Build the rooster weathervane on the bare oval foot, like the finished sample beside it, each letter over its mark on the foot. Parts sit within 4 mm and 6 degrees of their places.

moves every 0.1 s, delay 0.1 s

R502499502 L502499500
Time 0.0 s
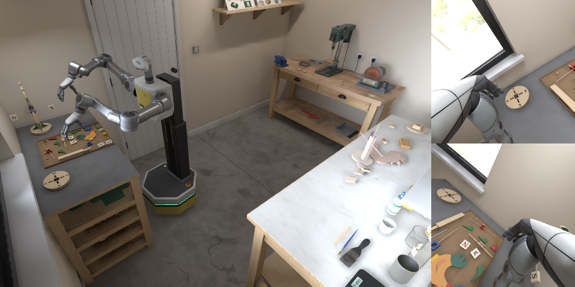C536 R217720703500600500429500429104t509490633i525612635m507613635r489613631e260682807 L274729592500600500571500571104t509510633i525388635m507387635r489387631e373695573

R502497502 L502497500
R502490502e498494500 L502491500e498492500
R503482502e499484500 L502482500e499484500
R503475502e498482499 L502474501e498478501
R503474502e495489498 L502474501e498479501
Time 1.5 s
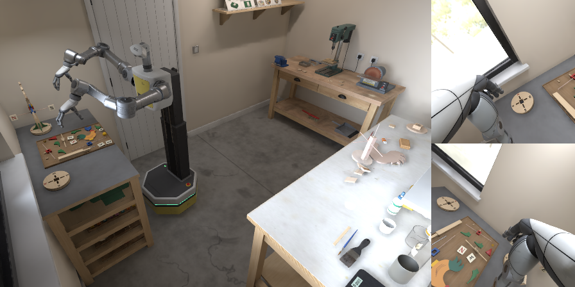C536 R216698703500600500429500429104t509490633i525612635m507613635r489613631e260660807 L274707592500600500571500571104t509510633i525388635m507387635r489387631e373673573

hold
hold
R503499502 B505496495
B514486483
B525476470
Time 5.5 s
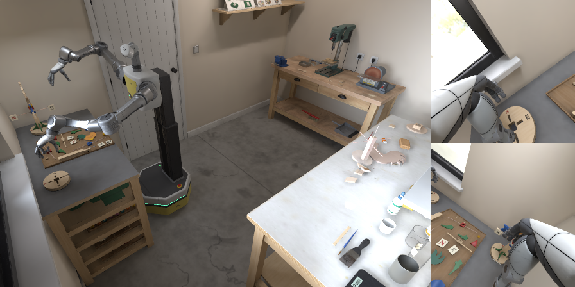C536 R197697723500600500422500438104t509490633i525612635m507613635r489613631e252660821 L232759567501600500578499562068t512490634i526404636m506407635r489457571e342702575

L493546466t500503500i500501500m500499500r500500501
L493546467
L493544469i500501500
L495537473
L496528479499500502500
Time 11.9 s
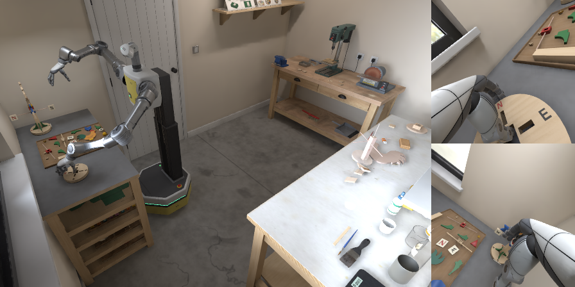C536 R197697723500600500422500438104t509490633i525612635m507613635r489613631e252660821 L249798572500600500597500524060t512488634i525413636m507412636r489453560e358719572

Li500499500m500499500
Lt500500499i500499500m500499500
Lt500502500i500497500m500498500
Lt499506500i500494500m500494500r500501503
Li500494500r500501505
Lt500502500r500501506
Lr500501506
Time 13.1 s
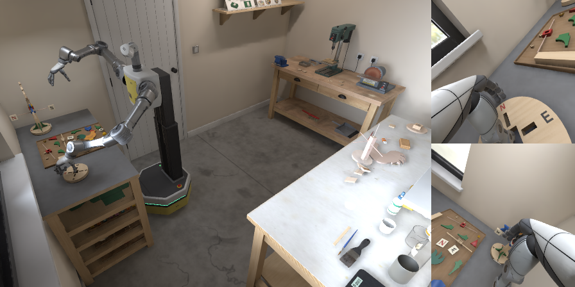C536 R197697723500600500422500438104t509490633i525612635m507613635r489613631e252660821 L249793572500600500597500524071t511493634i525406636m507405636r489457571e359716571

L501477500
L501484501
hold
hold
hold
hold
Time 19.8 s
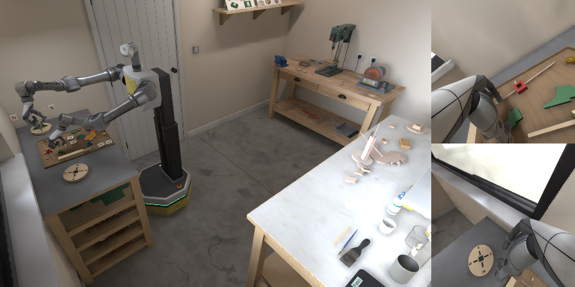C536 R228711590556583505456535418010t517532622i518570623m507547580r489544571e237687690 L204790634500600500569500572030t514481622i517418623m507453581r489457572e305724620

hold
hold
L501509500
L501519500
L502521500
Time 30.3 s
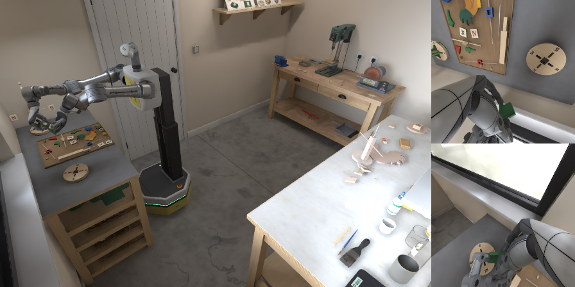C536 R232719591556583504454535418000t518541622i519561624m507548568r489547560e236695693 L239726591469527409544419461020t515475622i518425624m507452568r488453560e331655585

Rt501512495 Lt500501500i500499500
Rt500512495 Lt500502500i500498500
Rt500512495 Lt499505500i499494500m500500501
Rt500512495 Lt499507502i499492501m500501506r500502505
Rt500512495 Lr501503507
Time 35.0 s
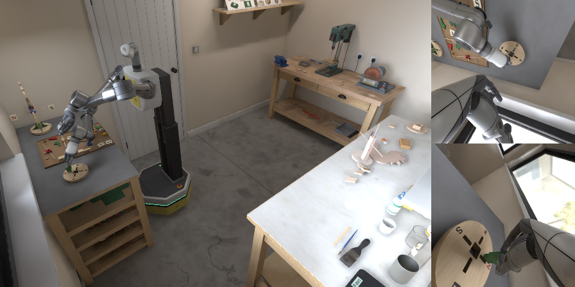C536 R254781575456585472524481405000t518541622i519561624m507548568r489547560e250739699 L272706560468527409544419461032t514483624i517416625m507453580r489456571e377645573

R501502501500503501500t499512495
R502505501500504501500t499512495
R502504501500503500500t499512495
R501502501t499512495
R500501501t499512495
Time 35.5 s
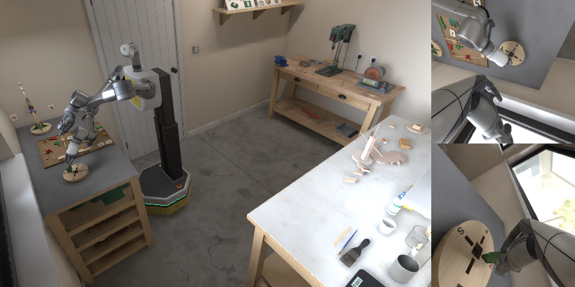C536 R254783575454585474519481404000t518541622i519561624m507548568r489547560e253741698 L273706560468527409544419461032t514483624i517416625m507453580r489456571e377645573

R500502502t499512495
Rt499512495
Rt499512495
R500499502t499512495
R500499503t499512495
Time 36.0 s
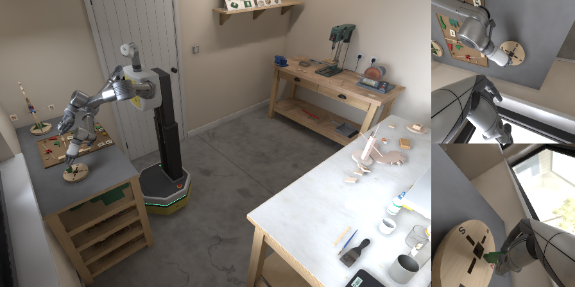C536 R254784575454585474520481404000t518541622i519561624m507548568r489547560e253742698 L272706560468527409544419461032t514483624i517416625m507453580r489456571e377645573

R500500503t499512495
Rt499512495
R501500500502501501500t499512495
R501500498505501502500t499512495
R502500497507500502500t499512495
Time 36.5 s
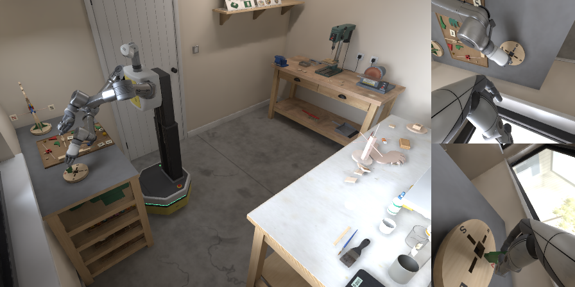C536 R254784575454585476519483403000t518541622i519561623m507548568r489547560e253741696 L272706560468527409544419461032t514483624i517416625m507453580r489456571e377645573

R501500497507500501500t499512495
R501499498505500501500t499513495
R501500499504500501500t499513495
Rt499512495
Rt499512495
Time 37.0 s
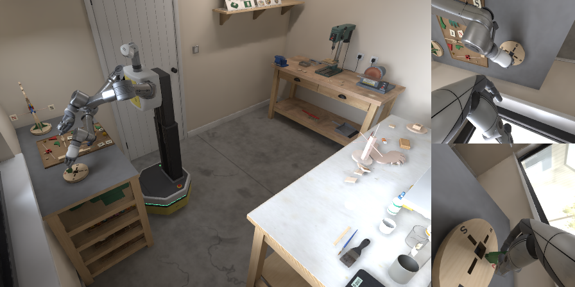C536 R255785573452586484520493402000t518541622i519561623m507548568r489547560e255736691 L272706560468527409544419461032t514483624i517416625m507453580r489456571e377644573

Rt499513495
Rt499513495
Rt499513495
R500502501501500500500t499512495
R501505501502500501500t499512495e503496494
R501506501502500501500t499513495i502489495
R501504500502500500500t499513495
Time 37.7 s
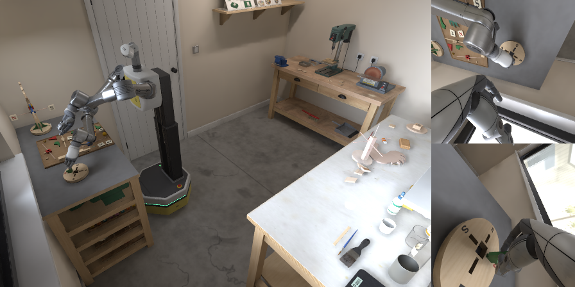C536 R255787573451586487519496402000t518541622i519561624m507548568r489547560e255736690 L272706560468527409544419461032t514483624i517416625m507453580r489456571e377645573

R501503501t499513495
R501502501501500500500t499512495
Rt499512495
Rt499512495
Rt499512495
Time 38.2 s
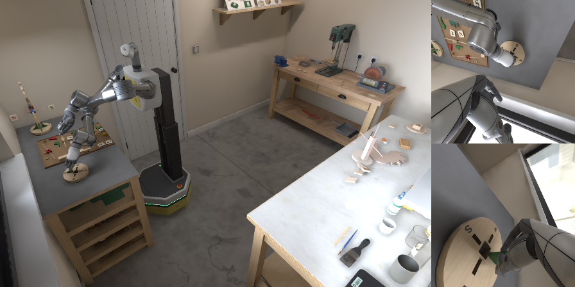C536 R255788573451586488519498402000t518541622i519561624m507548568r489547560e256735689 L272706560468527409544419461032t514483624i517416625m507453580r489456571e377645573

Rt499512495
Rt499509496i502492496
Rt500503499i501497499
Rt500499500i499500500
Ri499501500
hold
Rt500499500i500501500
Rt500497500i500503500
Rt499494500i499506500m500499504r500498503
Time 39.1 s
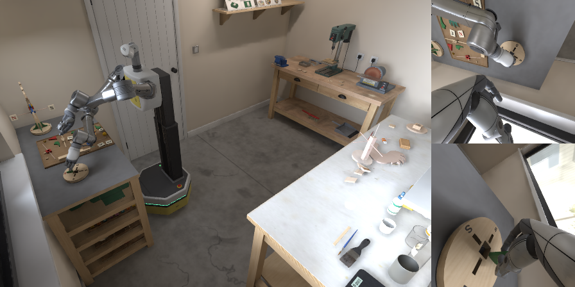C536 R255789573451586488519498402002t518538622i519564624m507548568r489547560e256735689 L272706560468527409544419461032t514483624i517416625m507453580r489456571e377645573

Rm500499506r500497507
Ri500502500m500500506r500497507
R501497502m500500507r500499506
R505490503t500496500i500503500m500500506r500500504
R509482505t500499500i500501500r500500503
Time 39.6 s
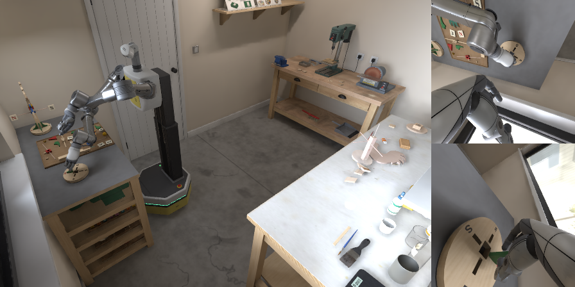C536 R256787573451586488519498402009t517533622i518569624m507547578r489544569e256735689 L272706560468527409544419461032t514483624i517416625m507453580r489456571e377645573

R509478513501499500500t499496500i499504500m499500502
R504479522503497500500t499494500i499506499
R492485536505494500500t499492500i499508499
R482492548507491499500e463487534
R476498553509489498500
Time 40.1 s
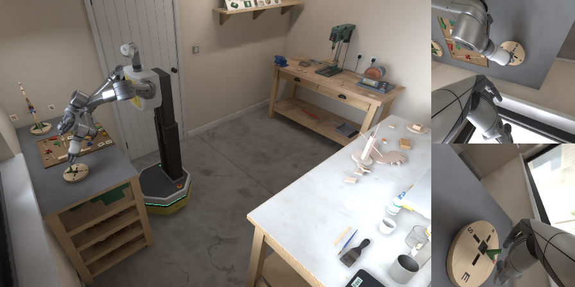C536 R255779587452587489528503404022t515524622i517578623m506547580r489544571e244731700 L273706560468527409544419461032t514483624i517416625m507453580r489456571e377644573

R474501553511487497500
R475503552512485497500
R475503551511484497500
R475504550511483497500
R474504549511483496500
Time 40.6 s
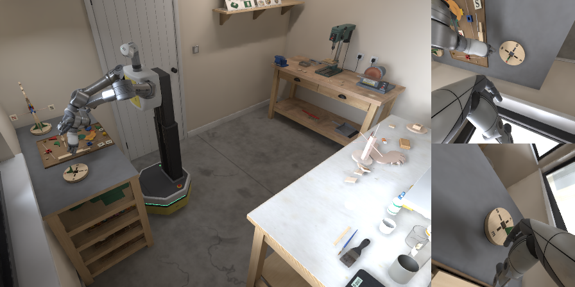C536 R243781611457590493550517415023t515523622i517578623m506547580r489544571e227720721 L272706560468527409544419461032t514483624i517416625m507453580r489456571e377644573

R473503548511482495500
R474504548510481494500
R475504548509481494500
R475504548509481494500
R475503548509481493500
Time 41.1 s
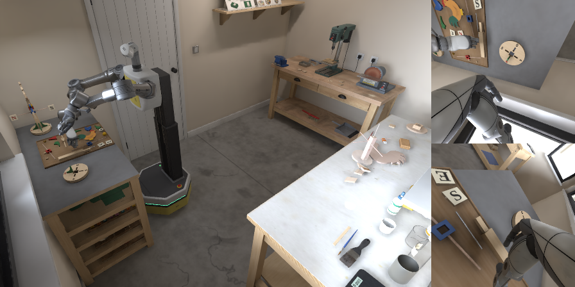C536 R229784638467594496579524443023t515523622i517578623m506547580r489544571e219707737 L272706560468527409544419461032t514483624i517416625m507453580r489456571e377644573

R475503547508481493500
R474504548507481492500
R474504548506481492500
R474504549505482492500e498498512
R473504549505483492500
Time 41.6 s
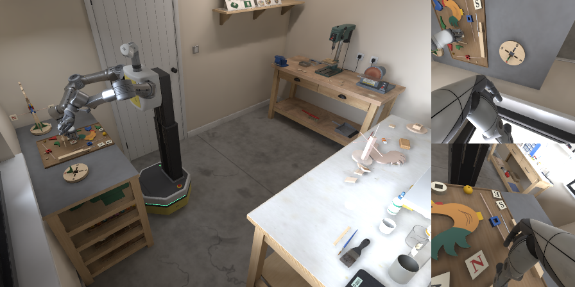C536 R218786660480598497594518473023t515523622i517578623m506547580r489544571e217704748 L272706560468527409544419461032t514483624i517416625m507453580r489456571e377644573

R472504550505483491500
R473505551504484491500
R474505551503487492500
R474505550503489493500e501502508
R477504544502491495500e500499505
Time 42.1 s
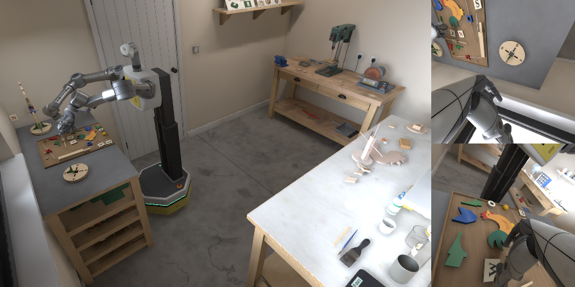C536 R205788686495600499600505500023t515523622i517578623m506547580r489544571e217706755 L272706560468527409544419461032t514483624i517416625m507453580r489456571e377645573

R482503534502493497500
R491501519
R497500507501499499500
hold
hold
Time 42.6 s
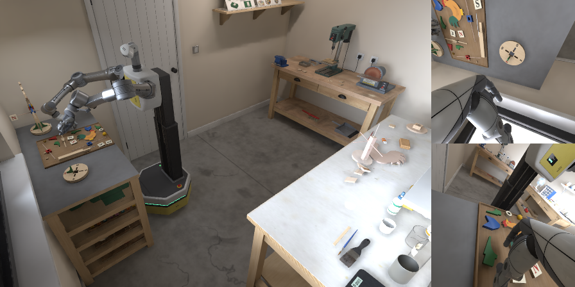C536 R199790698501600500600499509023t515523622i517578623m506547580r489544571e218705757 L272706560468527409544419461032t514483624i517416625m507453580r489456571e377645573

hold
hold
R502499500
hold
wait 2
R502509501
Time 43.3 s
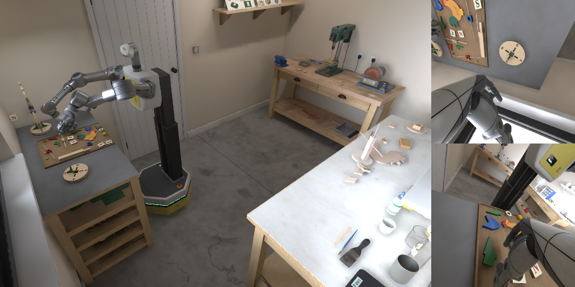C536 R199790697500600500600499509023t515523622i517578623m506547580r489544571e218705757 L272706560468527409544419461032t514483624i517416625m507453580r489456571e377645573

R502518501500501501500
R502521501
R502517500
R501512500
R501509501
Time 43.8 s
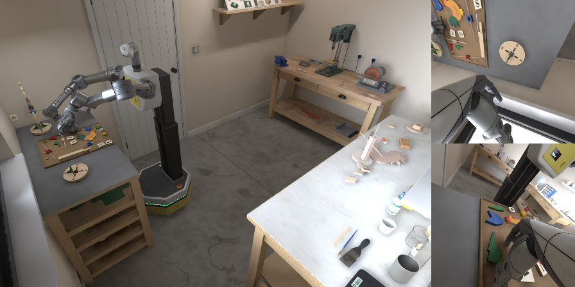C536 R199799697500600501600500508023t515523622i517578623m506547580r489544571e219711755 L272706560468527409544419461032t514483624i517416625m507453580r489456571e377645573

R502506501
R502504500
R501501500
hold
Rt500502500i500499500
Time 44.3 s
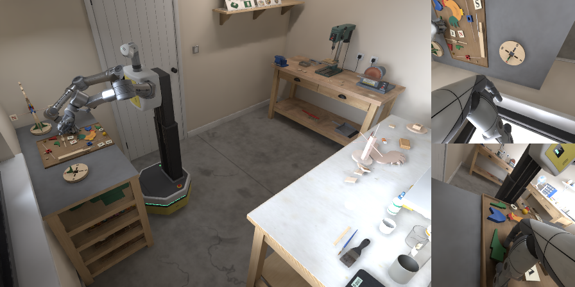C536 R199801697500600501600500508023t515523622i517578623m506547580r489544571e219712754 L272706560468527409544419461032t514483624i517416625m507453580r489456571e377645573

Rt501505500i500496500
Rt501505500
Rt501505500i501496500
Rt501505500i501496500
Rt501505500i501496500
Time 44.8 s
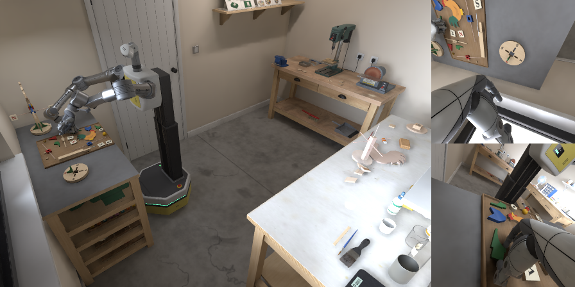C536 R199801697500600501600500508014t516530623i518574624m506547580r489544571e219712754 L272706560468527409544419461032t514483624i517416625m507453580r489456571e377645573

Rt500502499i500498499
Rt500506498i500494498m501500498r500500498
Rt500510497i501490496m501500496r500500497
Rt501511497i502489496r500500497
Rt501512497i502488496m500500497r500500497
R501496501t501511497m500500497r500500497
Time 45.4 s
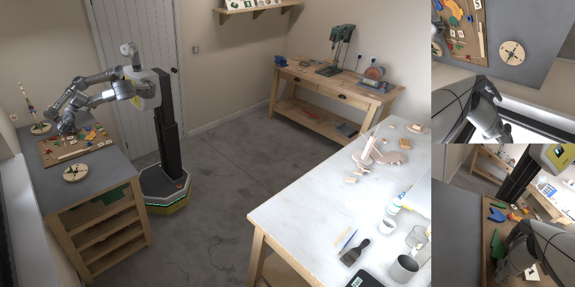C536 R199801697500600501600500508013t517531622i518572623m507547576r489544567e219712754 L272706560468527409544419461032t514483624i517416625m507453580r489456571e377645573

R501492501t501511497m500500497r500500497
R501487500t501511497m500500497r500501497
R502482500t501511497m500500497r500501497
R502477500t501511497m500500497r500501497e497487501
R501475501t501511497m500500497e497485501
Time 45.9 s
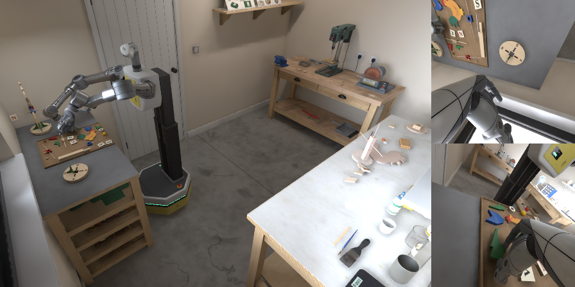C536 R199795697499600500600500508013t516531622i518572623m507547571r489545563e218708757 L272706560468527409544419461032t514483624i517416625m507453580r489456571e377645573

R501483501t501511497m500501497r500501498
Rt501512497
R501499500t501512497r500501499
Rt501512497
Rt501511496
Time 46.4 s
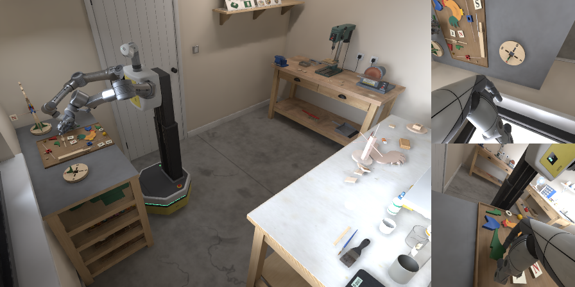C536 R199790697500600501600500508013t516531622i518572623m507548568r489546560e218705758 L272706560468527409544419461032t514483624i517416625m507453580r489456571e377644573

Rt501511496
R503494496499501500500t501511496 L500502507500501500500t501497498i500504499
R506487487499503500500t501511497 L495508518499504499500t501493498i500507499
R508479477498506499500t501511497 L490514530497508497500t502491498i501510499
R510474470497509498500t501511497 L487518539496512495500t501491500i501510500
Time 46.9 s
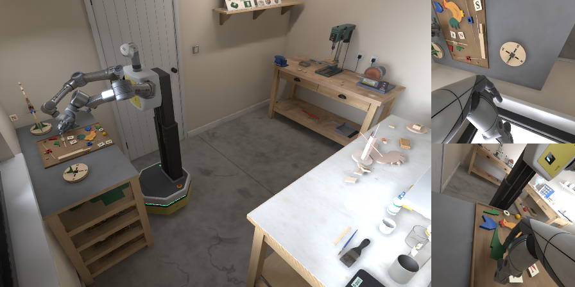C536 R201785692500600499600500503013t517531622i518572623m507548568r489546560e217704757 L270709567463526411540418460023t515477622i517423624m507453580r489456571e373645573

R512470466496512497500t501511497 L486520543495515494500t501493500i501505500
R513468465495514497500t501511497e498490492 L486520544494517493500t500498500i500505500e469503505
R513467464495515497500t501511497e498489493 L487520543493519493500t500496500i500503500e469503506
R513467464495516496500t501511497e499491493 L488519542493521494500t500498499i500503499e472505506
R512467464495515495500t500511497e499493490 L488519540493522494500t500494499i501506498m500500498r500500498
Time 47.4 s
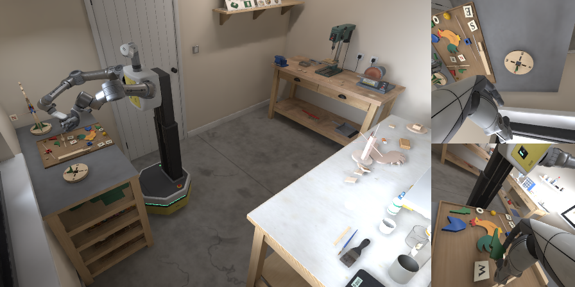C536 R206771675504600492598495482013t516531622i518572623m507548568r489546560e216698754 L262719587443522421519410461012t516470622i518430624m507453580r489456571e358647575

R512468464495514495500t500511497e499492489 L488519538492522494500t500499500i500501500m500500501r500500501
R511471467496511496500t500511496 L488519538491522494500t500497500i500503500m500501500r500500501
R510476473497508497500t500511496 L488518538491522495500t500501501i500498501m500500501
R508483482t500511497 L488518537492523496500
R505492492498502499500t500511497 L488518537491523497500
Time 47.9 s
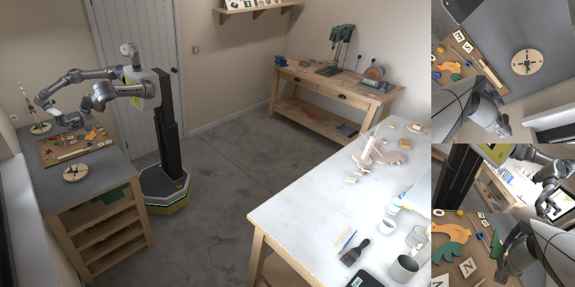C536 R211757658508598485592487463013t517531622i518572623m507548568r489546560e216694750 L253729609418519446496404472008t517467622i518432624m507453580r489456571e344651579

Rt500511497 L487518536491523497500
Rt500511497 L486518537490522498500
Rt500511497 L486518537490522499500
Rt500511497 L487518538490522499500
Rt500511496 L486519538491521499500
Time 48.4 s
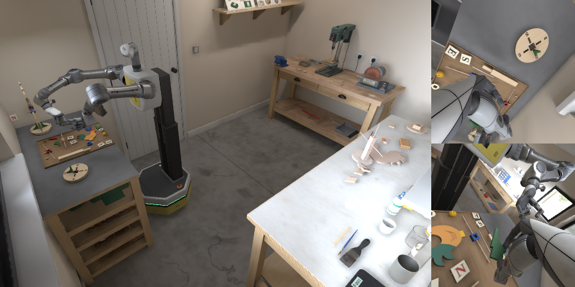C536 R212756657509598483591486462013t516531622i518572623m507548568r489546560e216694750 L244740632403516484484401497009t517468622i518431624m507453580r489456571e330657585

Rt500511496 L486520540491520500500
Rt500511497 L485520541491519501500
Rt500511497 L484520542492517501500
Rt500511497 L485518540494514501500
Rt500511497 L488515534495510501500
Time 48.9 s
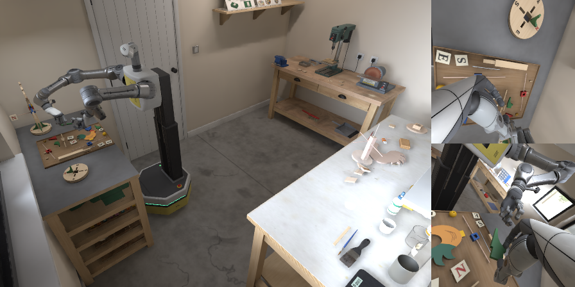C536 R212756657509598483591486462013t516531622i518572623m507548568r489546560e216694750 L236750652402515511487402515009t517468622i518431624m507453580r489456571e314666597

Rt500511497 L493510523497506500500
Rt500511497 L498504510499503500500
Rt500511497
Rt500511496
Rt500512496
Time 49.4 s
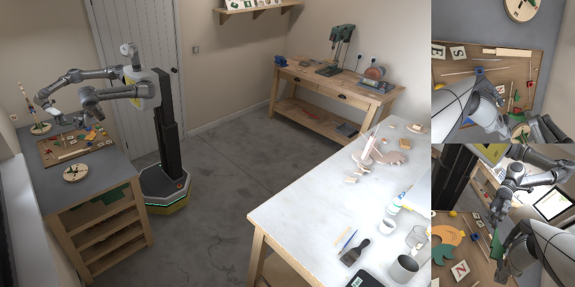C536 R212756657509598483591486462013t516531622i518572623m507548568r489546560e216694750 L233754661403515518489403519009t517468622i518431624m507453580r489456571e310668601

Rt500511497
Rt500511497
Rt500511497 L502499499
Rt500511497 L503499498
Rt500511497
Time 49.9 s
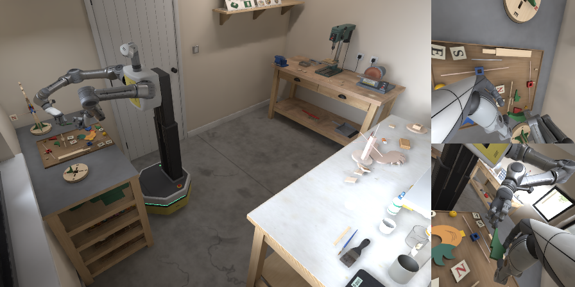C536 R211756657509598483591485462013t516531622i518572623m507548568r489546560e216695750 L233754660403515518489403519009t517468622i518431624m507453580r489456571e311668600

Rt500511497
Rt500511496
Rt500512496 L500499501
Rt500511497 L493501501
Rt500511497 L486503502
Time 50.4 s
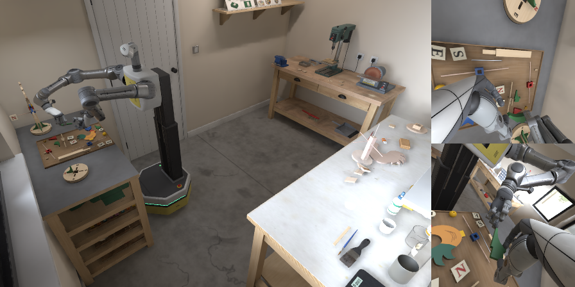C536 R212756657509598483591485462013t517531622i518572623m507548568r489546560e216695750 L233754660403515518489403519009t517468622i518431624m507453580r489456571e310668601

Rt500511497 L485503502
Rt500511497 L487502503
Rt500511497 L490501502
R502498500t500511497 L492500502
Rt500511496 L495499501
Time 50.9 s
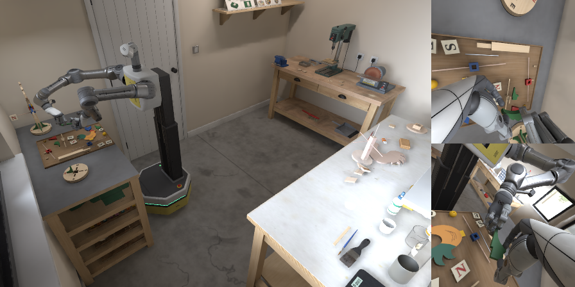C536 R211756657509598483591486462013t516531622i518572623m507548568r489546560e216694750 L224756662403515518489403519009t517468622i518431624m507453580r489456571e307670604

Rt500512496 L497499501
Rt500511497
Rt500511497
Rt500511497 Lt501498500i500502500
Rt500511497 Lt501495500i500505500
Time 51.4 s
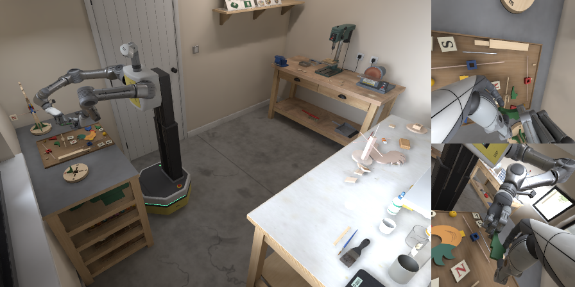C536 R211756657509598483591485462013t516531622i518572623m507548568r489546560e216694750 L223756662403515518488403519009t517468622i518431624m507453580r489456571e307670605

Rt500511497 Lt501494500i500505500
Rt500511497 Lt501495500i500505500
Rt500511496 Lt501494500i501505500
Rt500511496 Lt501495500i501506500
Rt500511497 Lt500499500i500503500
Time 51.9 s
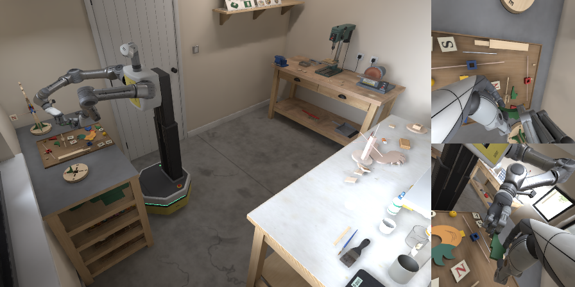C536 R211756657509598483591486462013t516531622i518572623m507548568r489546560e216694750 L223756662403515518489403519000t518460623i519437624m507453580r489456571e307670605

Rt500511497 Lt500496498i500505497r500500499
Rt500511497 L501499500t501491496i502509495m500500497r500500497
Rt500512497 Lt501487494i502511493
Rt500512497 Lt501488495m500500496r500500497
Rt500511497 Lt501488496i502511495m500500497r500500497
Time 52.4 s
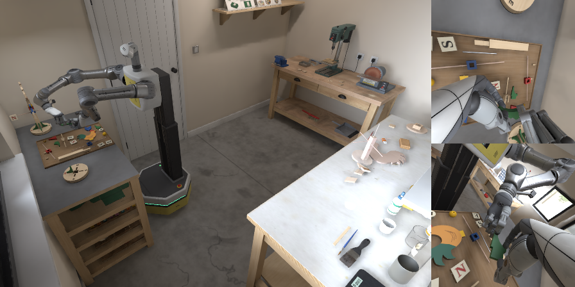C536 R212756657509598483591485462013t516531622i518572623m507548568r489546560e216694750 L223756662403515518489403519000t518459622i519439623m507453577r489456568e307670605

Rt500511496 Lt501488496m500500497r500500497
Rt500511496 Lt501488496m500500497r500500497
Rt499511496 Lt501488495i502511494m500500497r500499497
Rt499509498i501492497 Lt501489495m500500497r500499497
Rt500503499i501497499 Lt501489495m500500497r500499497
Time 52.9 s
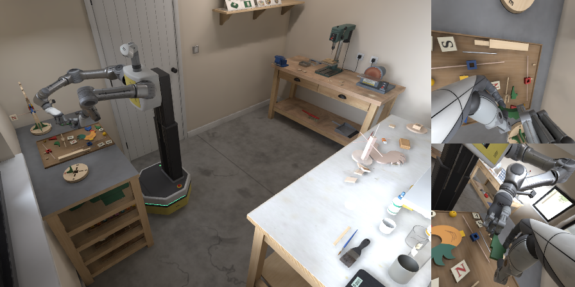C536 R211756657509598483591485462013t517531622i518572623m507548568r489546560e216694750 L223756662403515518489403519000t518459622i520439624m507453572r489456564e307670605

Rt500499500i500501500 Lt501489495m500500497
Lt501489496m500499498r500499498
Rt500499500
Rt500499500i500501500
Rt500497500i500503500
